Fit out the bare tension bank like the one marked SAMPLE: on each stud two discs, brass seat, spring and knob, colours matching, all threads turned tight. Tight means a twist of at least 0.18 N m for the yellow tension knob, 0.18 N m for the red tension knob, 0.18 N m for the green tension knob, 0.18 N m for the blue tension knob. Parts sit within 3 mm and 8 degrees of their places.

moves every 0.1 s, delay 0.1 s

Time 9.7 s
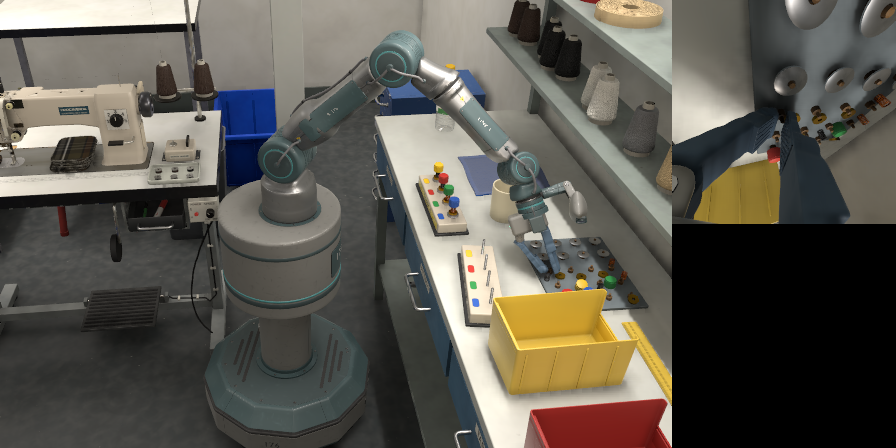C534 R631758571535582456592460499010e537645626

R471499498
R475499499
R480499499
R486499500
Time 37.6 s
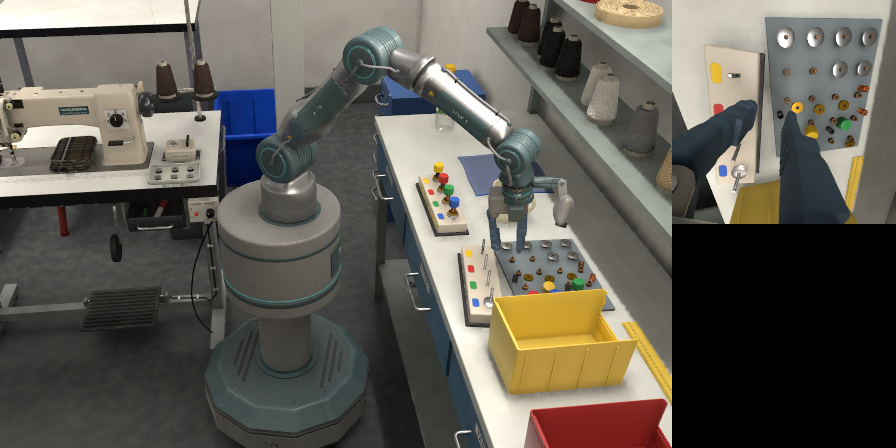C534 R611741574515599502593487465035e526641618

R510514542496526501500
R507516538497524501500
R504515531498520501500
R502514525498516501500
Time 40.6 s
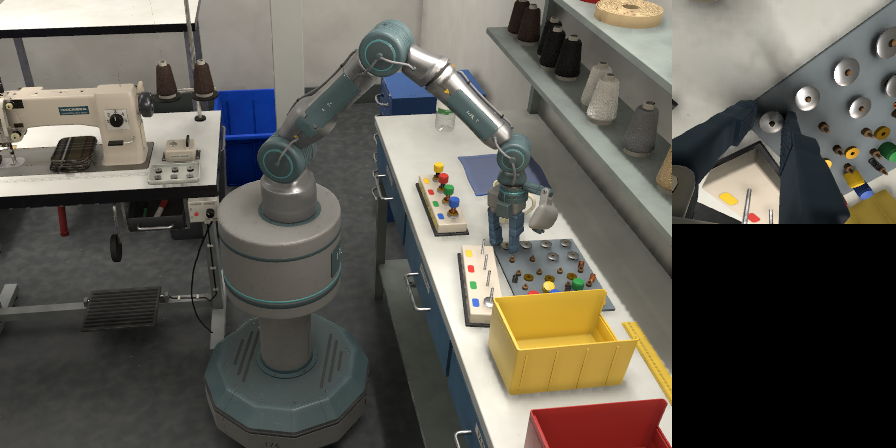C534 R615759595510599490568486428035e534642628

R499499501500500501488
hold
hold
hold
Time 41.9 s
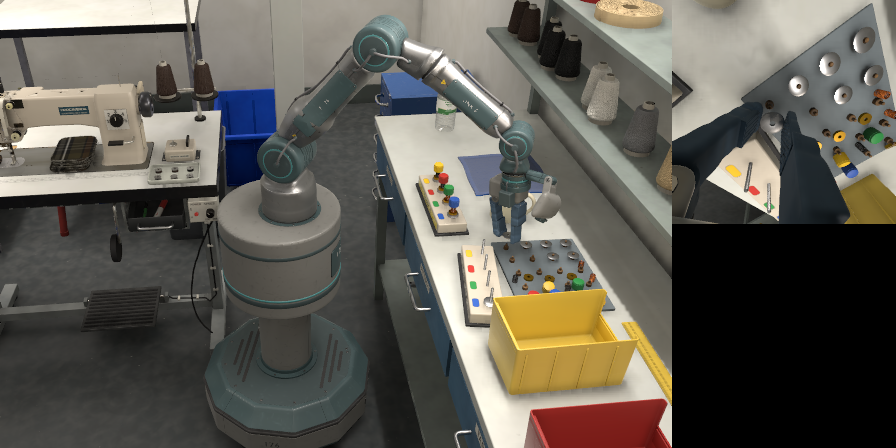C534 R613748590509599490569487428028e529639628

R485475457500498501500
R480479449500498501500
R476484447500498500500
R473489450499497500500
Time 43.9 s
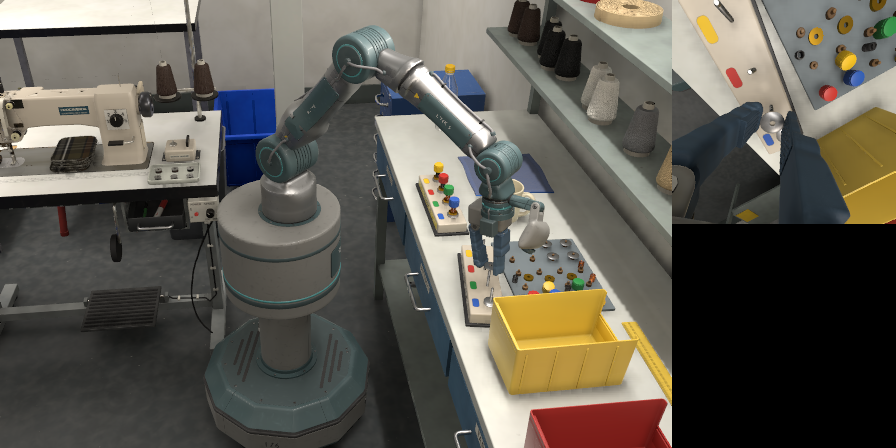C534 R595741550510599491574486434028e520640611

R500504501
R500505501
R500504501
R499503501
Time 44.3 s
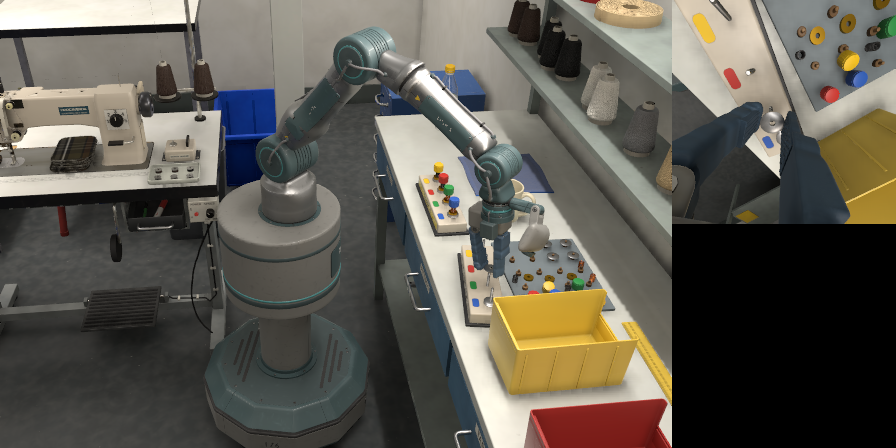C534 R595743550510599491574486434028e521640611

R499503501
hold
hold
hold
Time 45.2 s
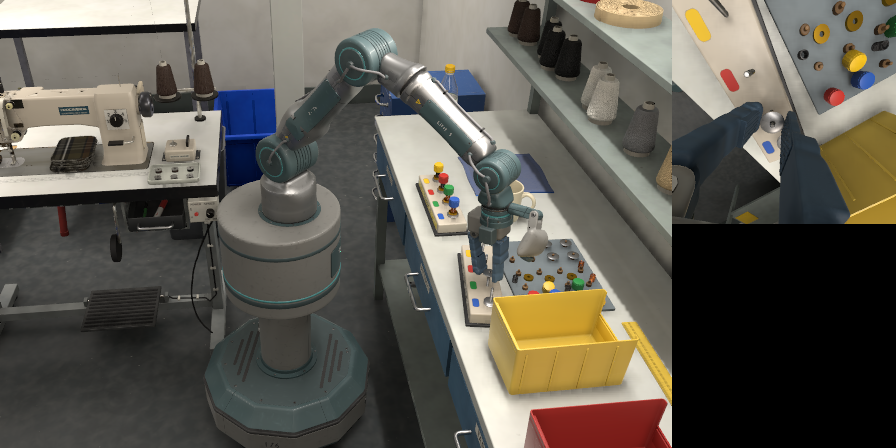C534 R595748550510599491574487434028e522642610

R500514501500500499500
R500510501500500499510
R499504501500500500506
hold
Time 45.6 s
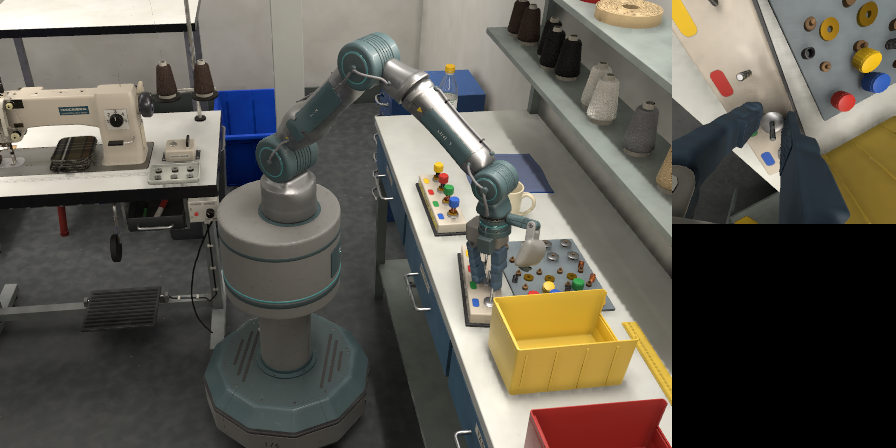C534 R595753550510599491574486434028e524643609

hold
hold
hold
hold
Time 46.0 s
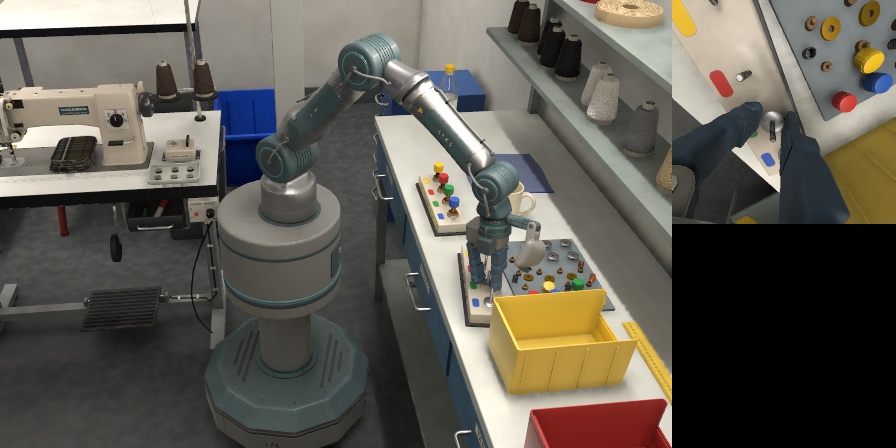C534 R595752550510599491574486434034e524643609

hold
hold
R500499500
R501498500
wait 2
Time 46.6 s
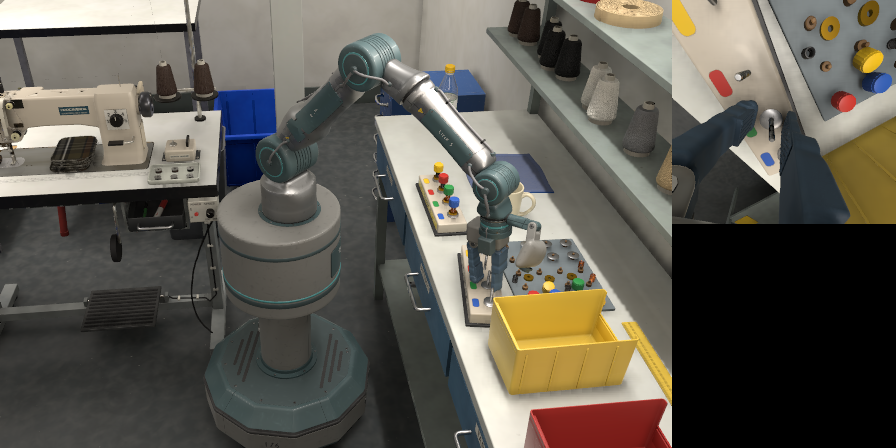C534 R595752550510599491574487434034e524643609

hold
R499493500
R499487500
R499478501
R500473502
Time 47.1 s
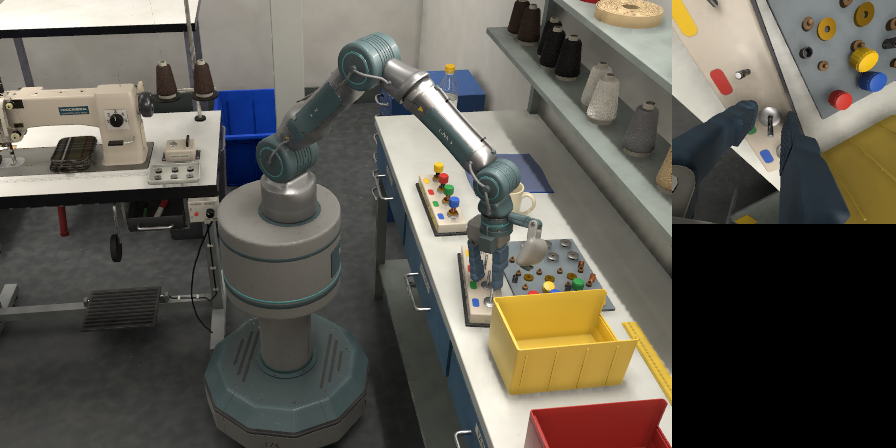C534 R595749550510599491574486434034e522642610

R502474505500501500500
R506478509501502499500
R514484518502504498500
R521490528503505498500
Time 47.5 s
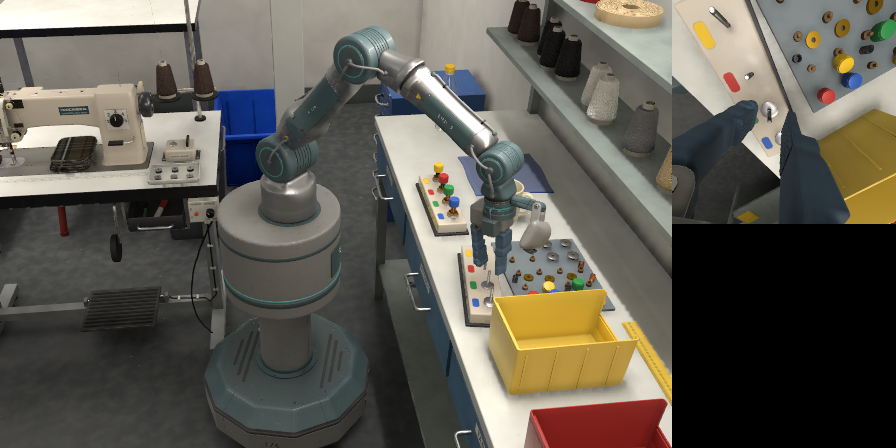C534 R597739552511599491572486433034e521640613

R529497539503507497500
R534502546503509495500
R536508551504510494500
R535512552504510494500
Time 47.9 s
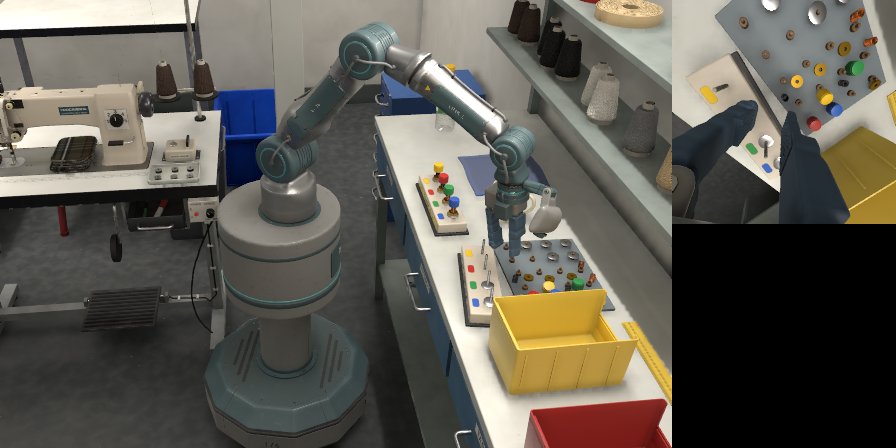C534 R610739569515599494564486424034e526640619

R533516550503509494500
R530517546502508494500
R525516538502507494500
R519514529502505495500
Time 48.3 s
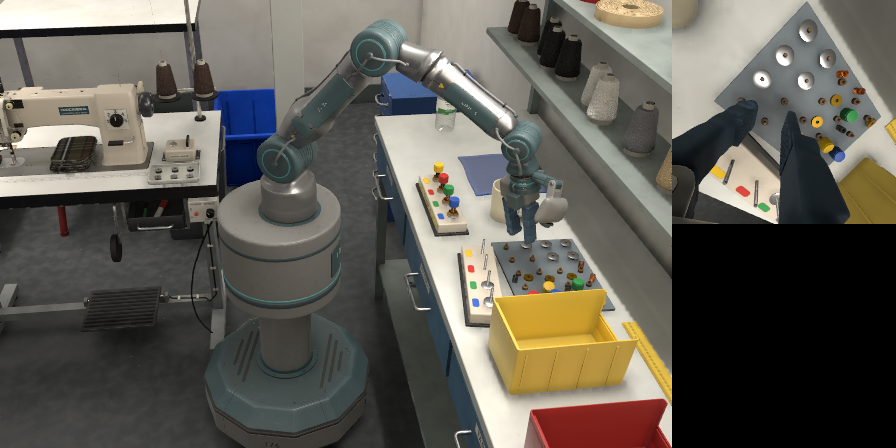C534 R623746589522597496552485416034e531641626

R511511518501503497500
R505510510501502498500
R502506505
R501504502
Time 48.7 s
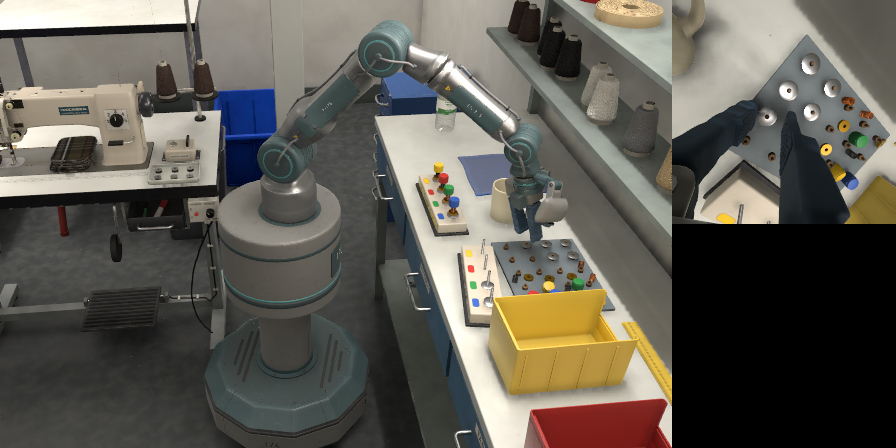C534 R628752596525597496547484413034e534643627

R500501501
hold
hold
hold
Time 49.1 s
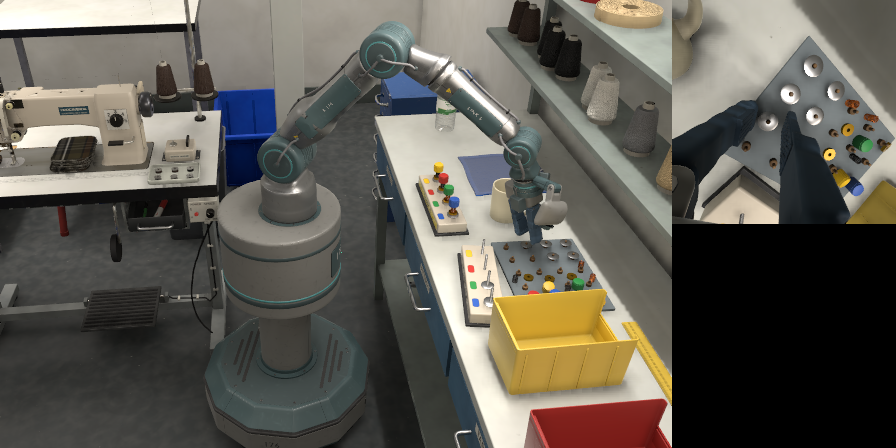C534 R628753596526597496547484413034e534643627

hold
hold
R499499501
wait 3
R500501500
R500503500
R500505500
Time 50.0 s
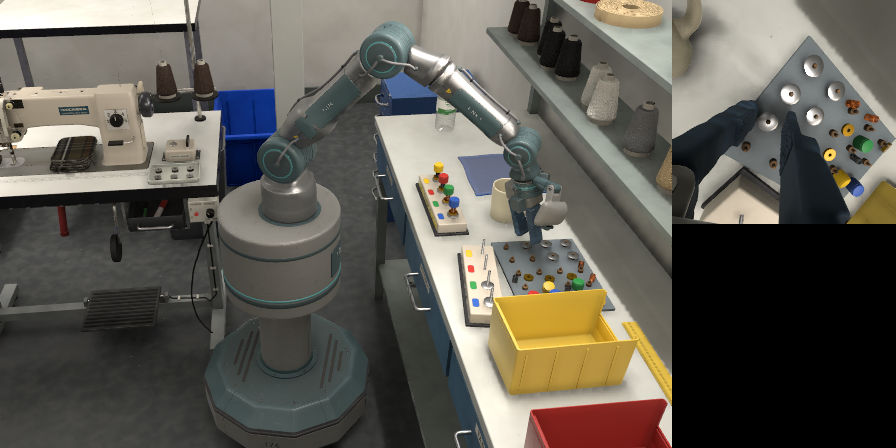C534 R629754596526597496547484413034e535643627

R499505501
R499506501
R499507501
R499507501
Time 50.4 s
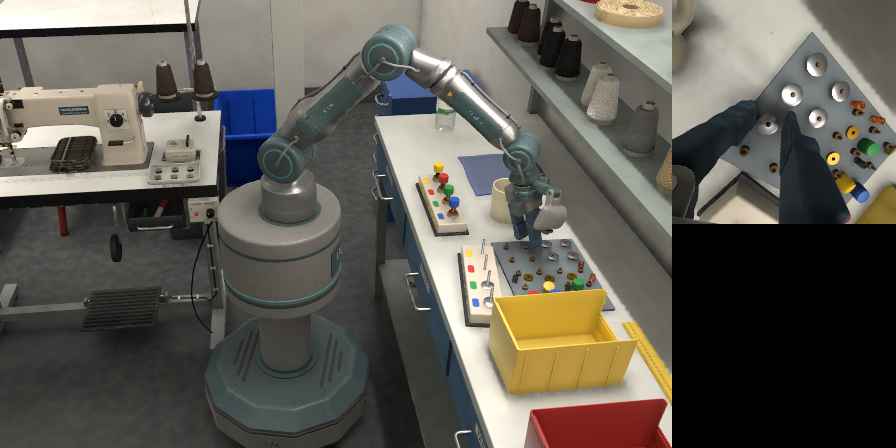C534 R629757596526597496547484413034e536644627

R499505501
R498503502
hold
R498499502
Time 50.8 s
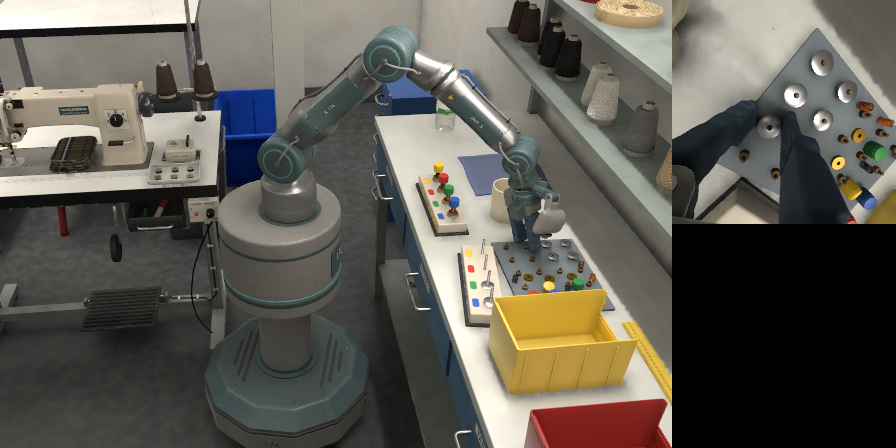C534 R628758596526597496547484413034e536645626

R499499502500500500490
hold
hold
hold
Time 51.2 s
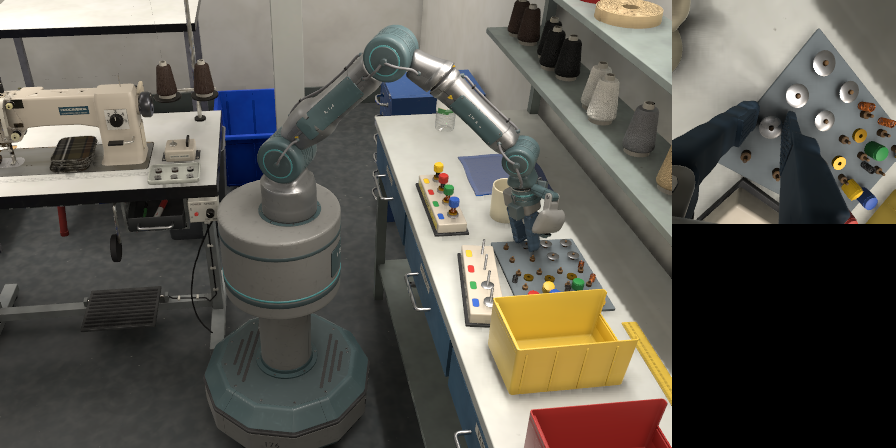C534 R628759597526597497547484413027e536645627

R499499500
hold
R499499500500500500497
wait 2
R499495501
R499490501
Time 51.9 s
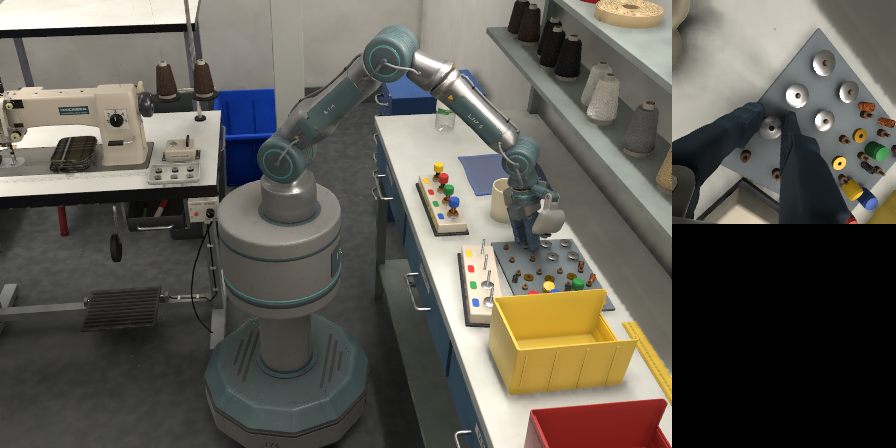C534 R628758596525597497547485413026e536645627

R498482499
R496477496500499500500
R491475488500497500500
R484476479500495500500
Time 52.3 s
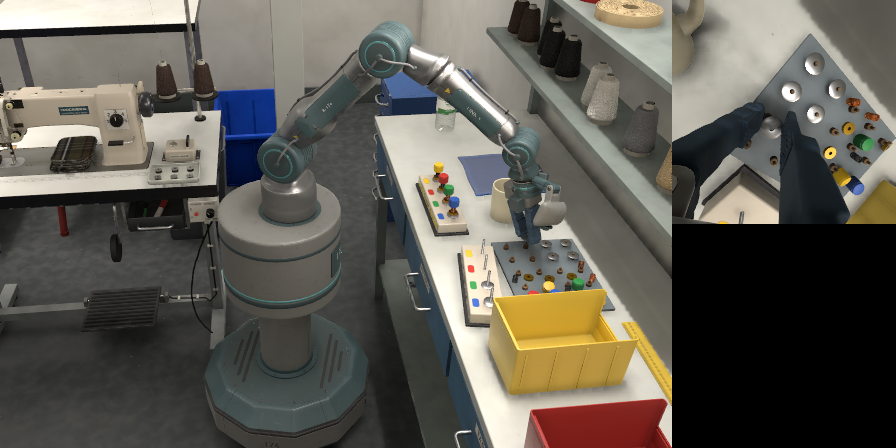C534 R627750594526597497549484414026e532642627

R476478468500493500500
R470479459500491500500
R465481453500490501500
R464483451500489501500
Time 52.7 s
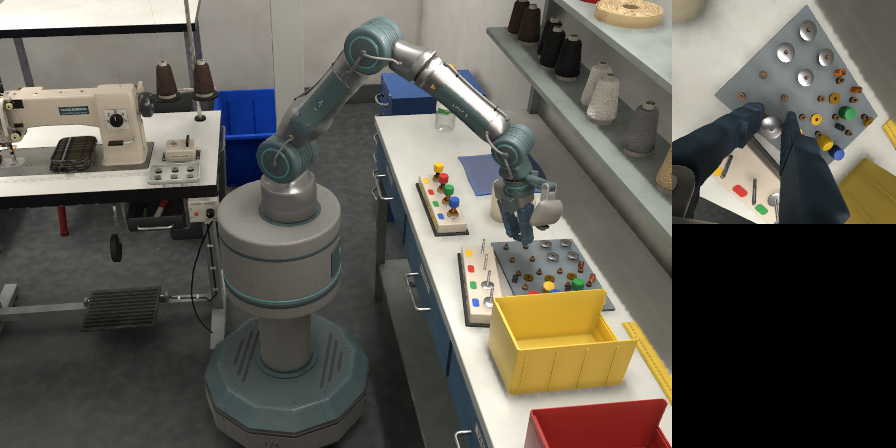C534 R615742578526597500559485421026e524638620

R463487451500489500500
R465490454500490500500
R469494462499492500500
R476498471499493500500
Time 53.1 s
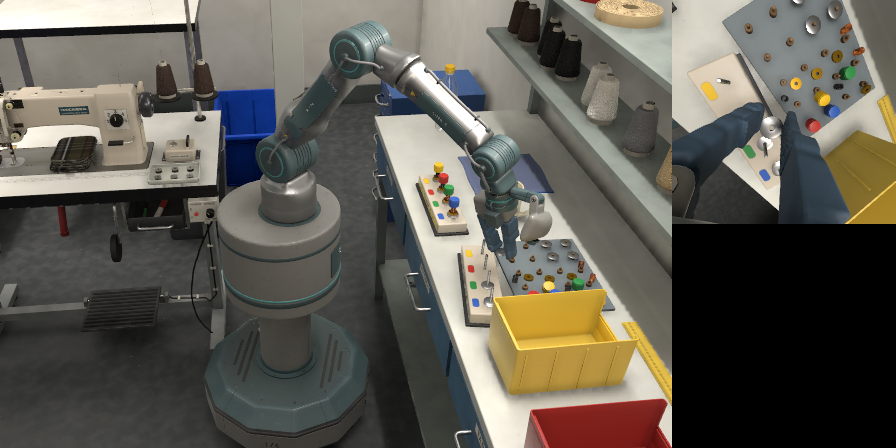C534 R601738558526597504570484430026e518638612

R483501481499495500500
R489503488
R494504495500499501500
R497503498
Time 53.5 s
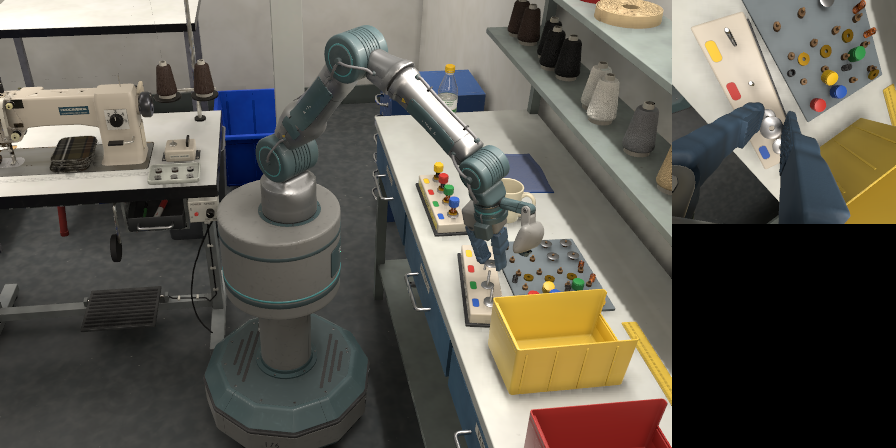C534 R596739552525597505573484434026e517639609

R499502500
R499500501499500500500
hold
hold
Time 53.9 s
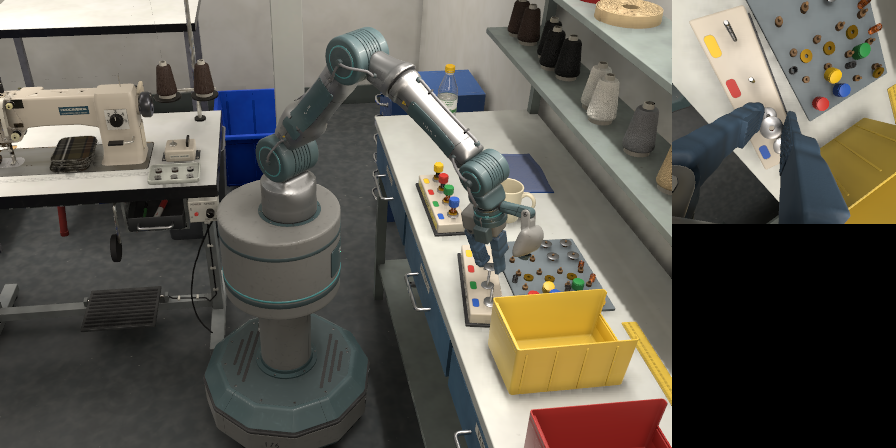C534 R596740552525597505574484434026e517639608

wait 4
R500501501
R500503502
R500504502
R499503502
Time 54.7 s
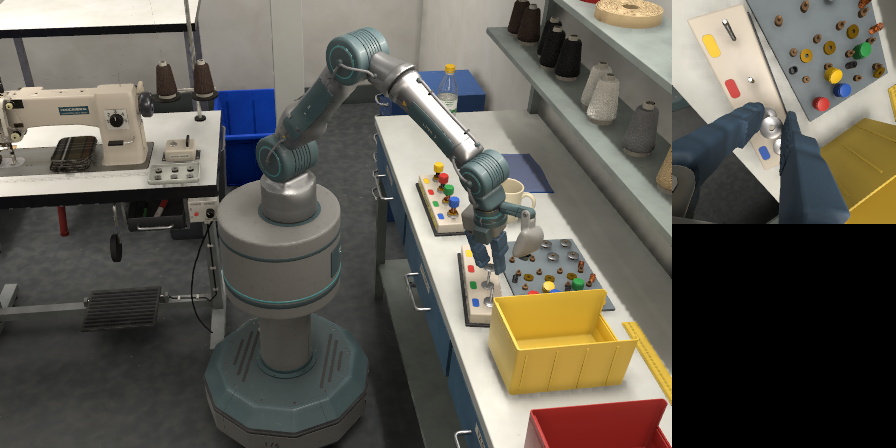C534 R596742552525597505574484434026e517640608

R499503501
R499503501
hold
R499500501
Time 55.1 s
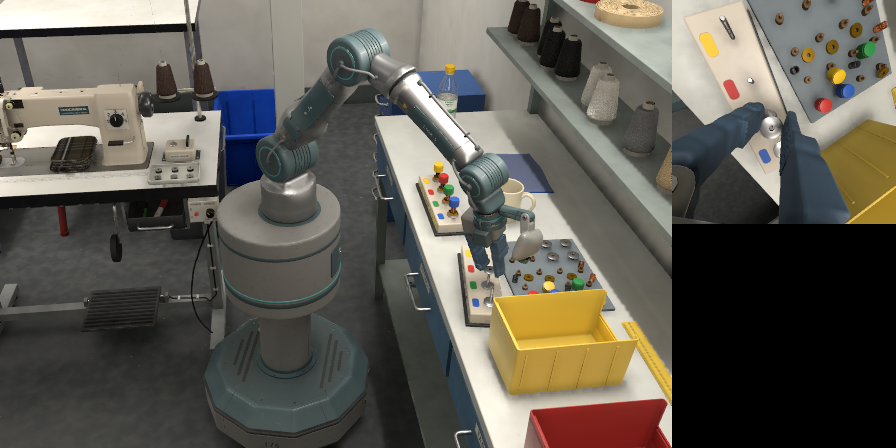C534 R596743552525597505574484434026e518640608

hold
hold
R500502501
R500506501
R499511501
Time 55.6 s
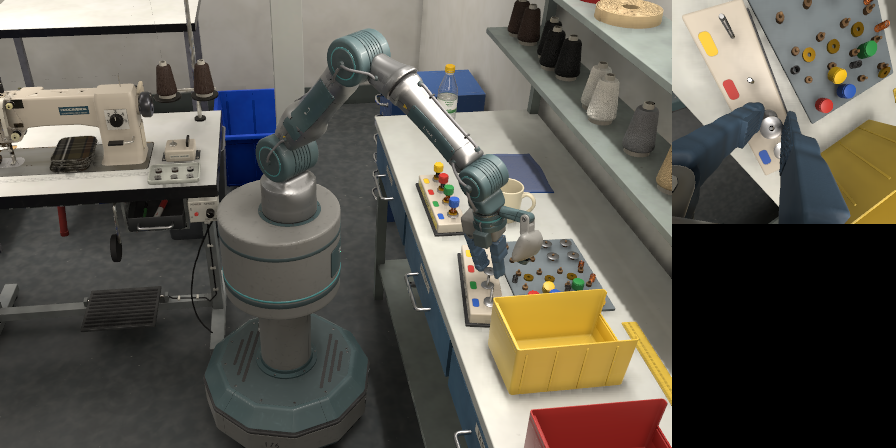C534 R596744552525597505574484434026e518641607

R499514501500500499500
R499513501
R499508501500500500508
R499503501500500500500
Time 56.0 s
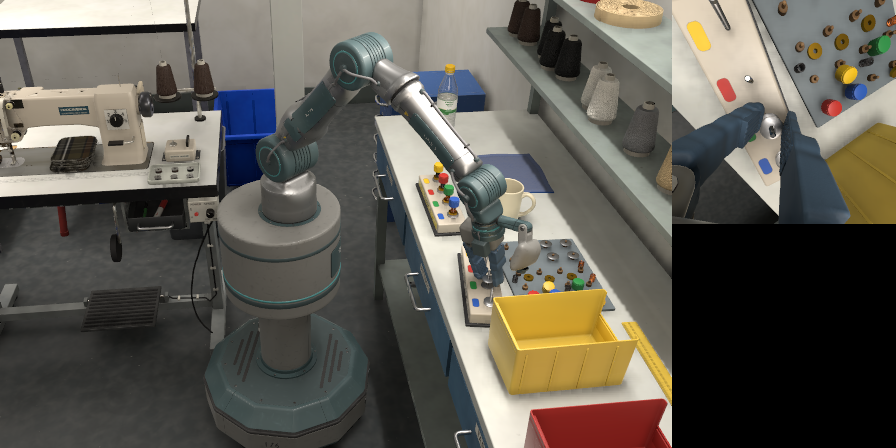C534 R596750552525597505574484434026e519642606

hold
hold
R500498501
hold
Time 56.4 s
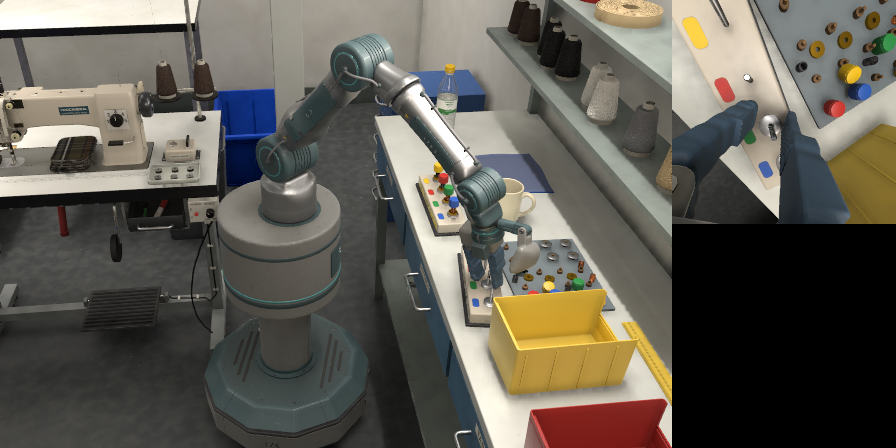C534 R596751552525597505574484434034e520642606

R501498500
hold
hold
hold
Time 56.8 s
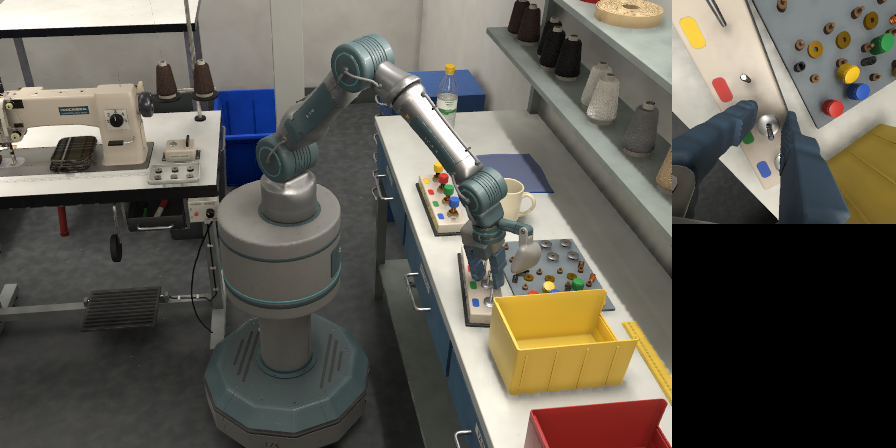C534 R597751552525597505574484434034e520642606

R499493501
R499486501
R499478501
R500474502
R505476505
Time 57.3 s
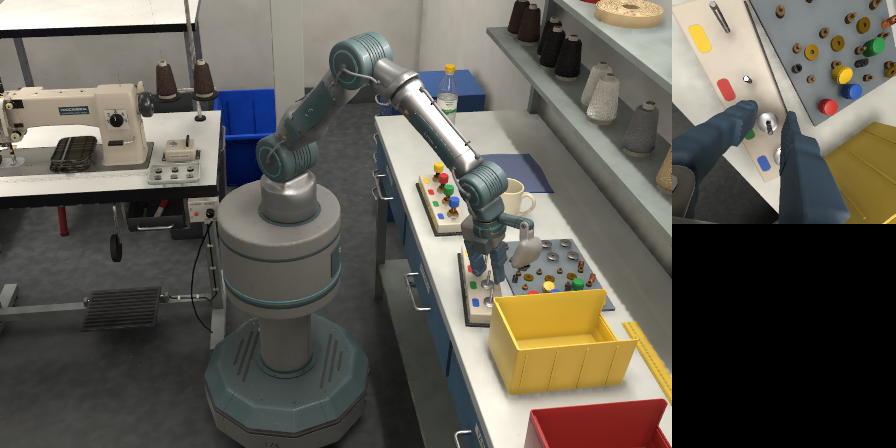C534 R597745552525597505574484434034e518640608

R512482510500501500500
R523490519500503501500
R532494528500504501500
R540500537500505500500
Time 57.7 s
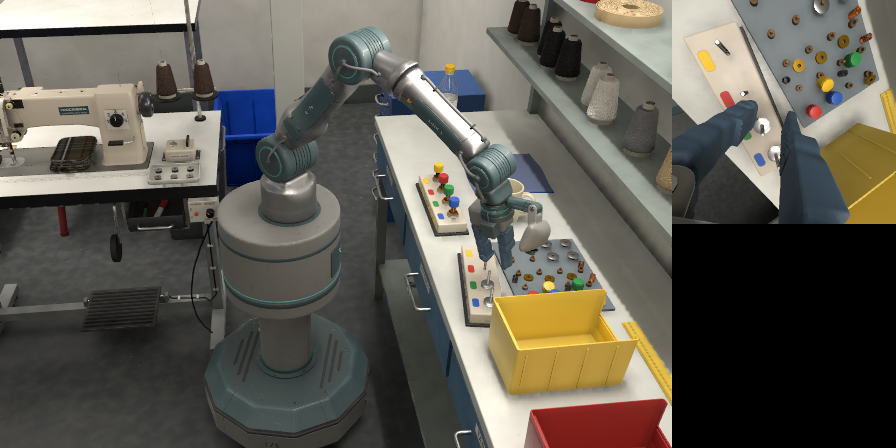C534 R604739557525597505572485432034e521640611

R544504543500506500500
R546508547500507499500
R544511548500507499500
R541513547500507499500
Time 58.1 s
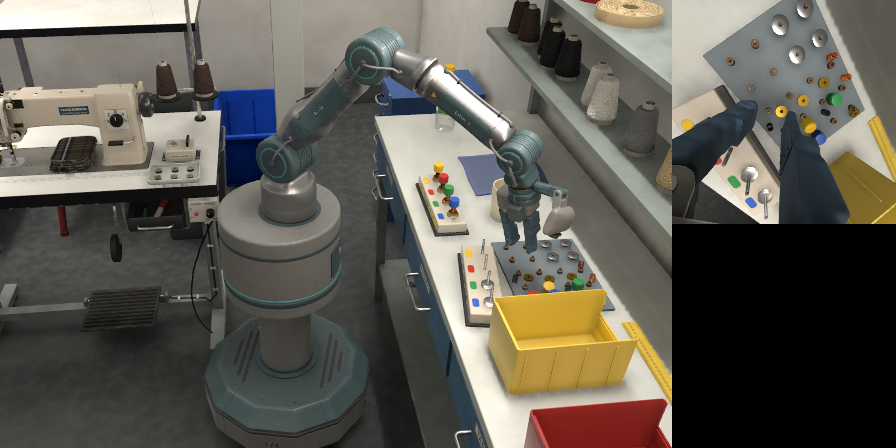C534 R622741575525597502565485426034e531644618

R538514545500507499500
R532514539500506499500
R525513531500504499500
R516511520500503499500
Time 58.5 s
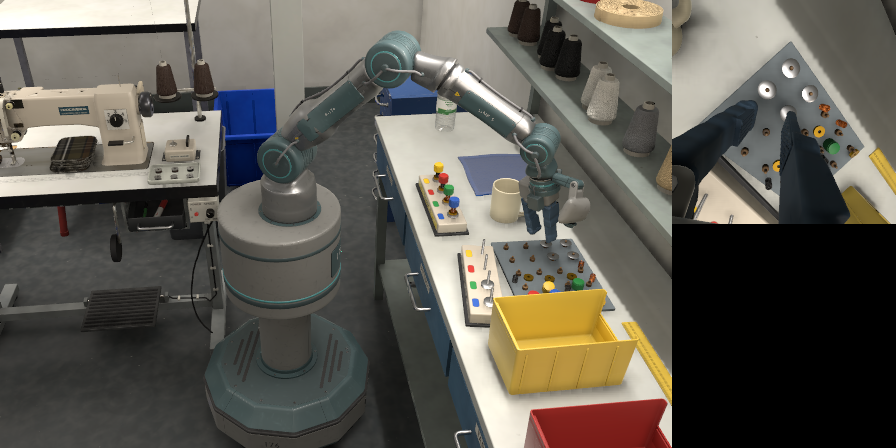C534 R637748593525597500558485420034e540649625

R509509512
R503506506500501499500
R501504504
R499502502
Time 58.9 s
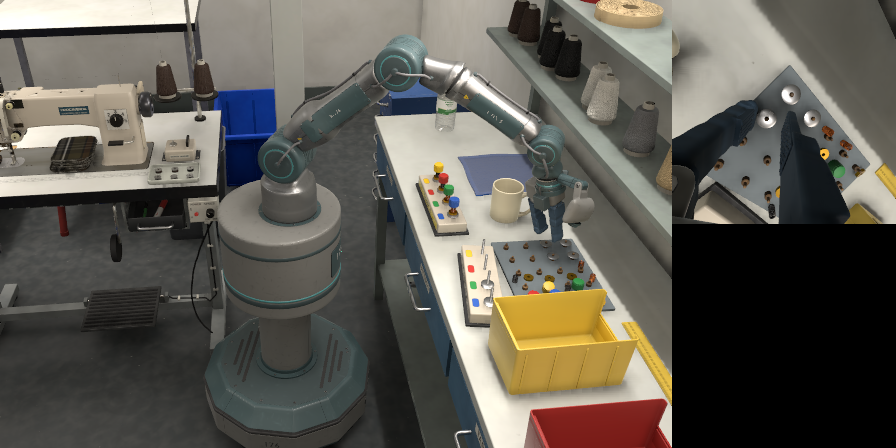C534 R641752597526597499556484419034e542650626

hold
R499499500
hold
hold
hold
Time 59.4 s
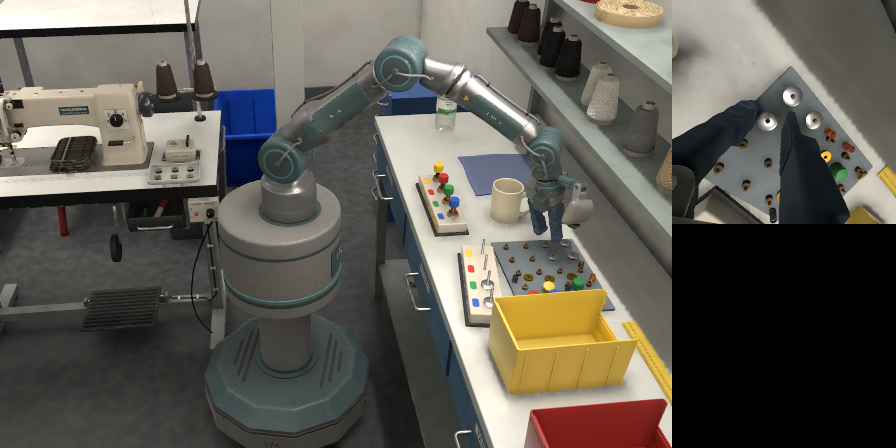C534 R641753597526597499556484419034e542650626

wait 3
R499501501
R499503501
R499505501
R500505501
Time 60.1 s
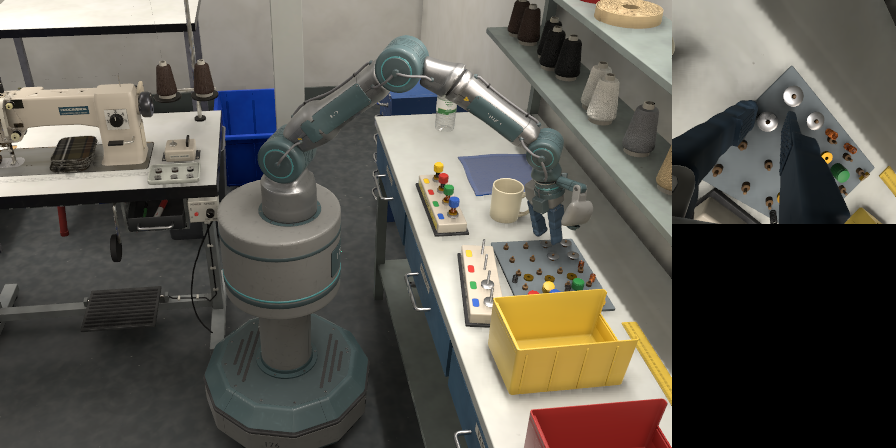C534 R641754597526597499556484419034e543651626

R499506501
R499507501
R499506500
R500505500
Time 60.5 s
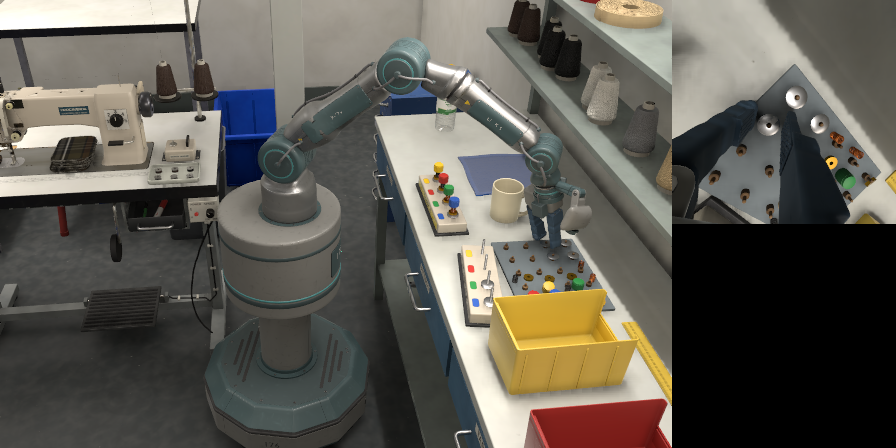C534 R641757597526597499556484419034e544652626

R499502501
R498500503
hold
R498499502
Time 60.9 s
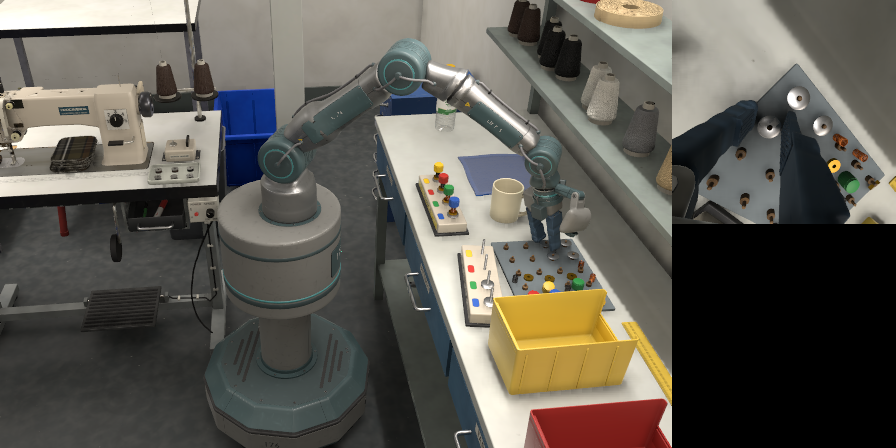C534 R641758598526597499556484419034e544652626

hold
R499499500500500500489
R499499500
hold
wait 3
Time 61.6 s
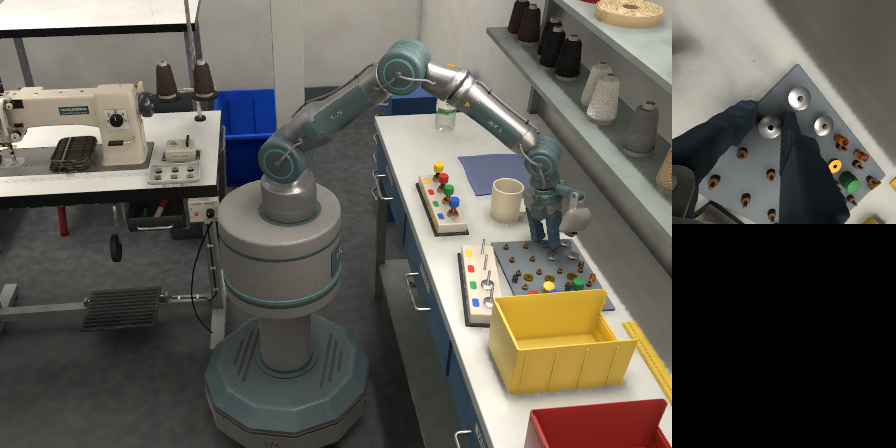C534 R641758598526597499556484419034e544652626

hold
hold
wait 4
R499495501
R499490501
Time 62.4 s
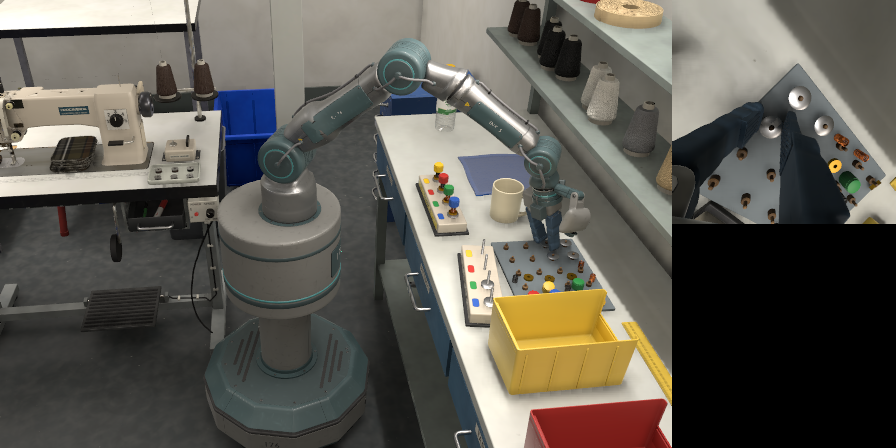C534 R641759598526597499556484419027e544652626

R498483500
R496478498500499500500
R488477492500497500500
R479479486500495500500
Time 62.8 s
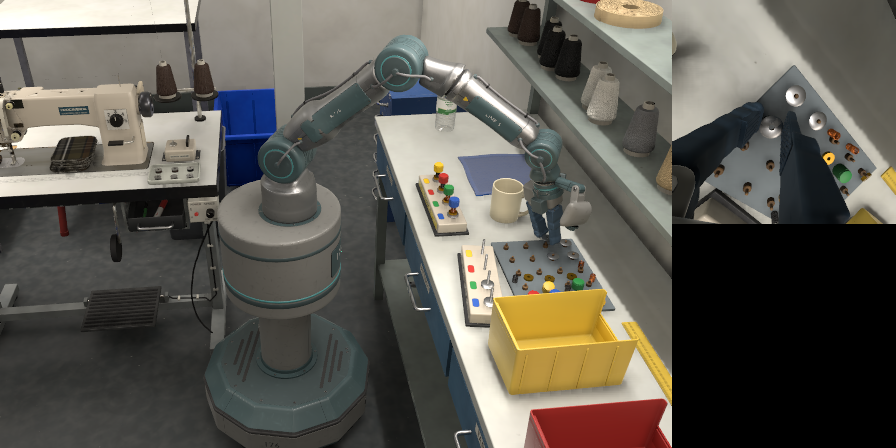C534 R640752597526597499557484419027e540649626

R468481477500492500500
R460482471500490500500
R453484467500489500500
R450485466500488501500
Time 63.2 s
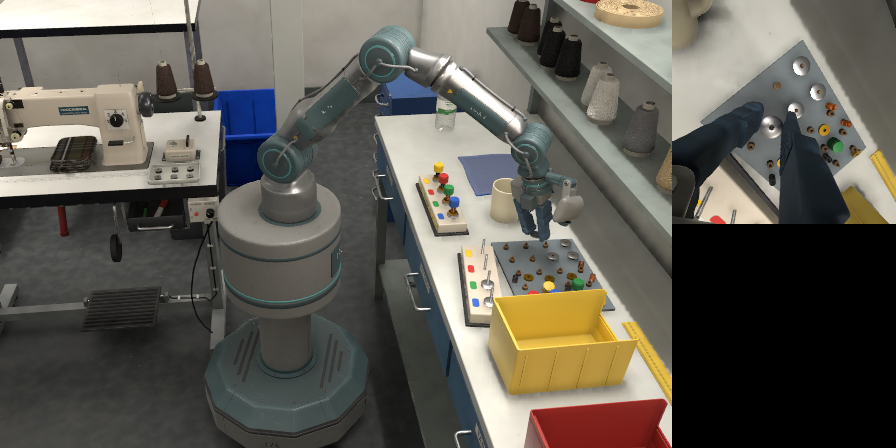C534 R626744587526596503566484427027e529641622

R450487467500488501500
R453489469500489501500
R460493475500491501500
R469495481500493501500
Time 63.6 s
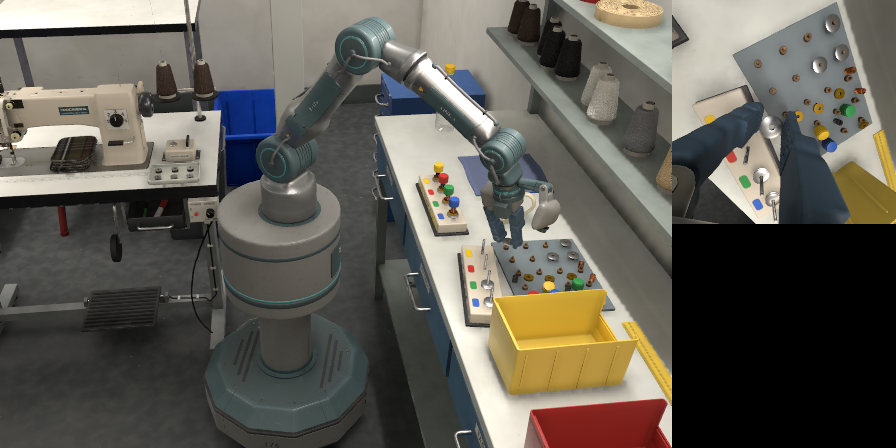C534 R606740573526596507577484439027e518636617

R479498488499495501500
R486499493499497500500
R491501496
R495501498500499500500
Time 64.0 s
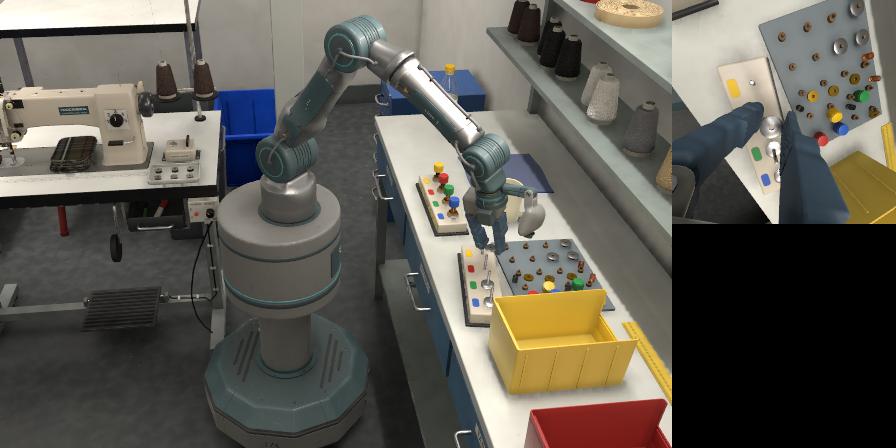C534 R598739567525597508581484444027e515635616

R498501500
hold
hold
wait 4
R499501502
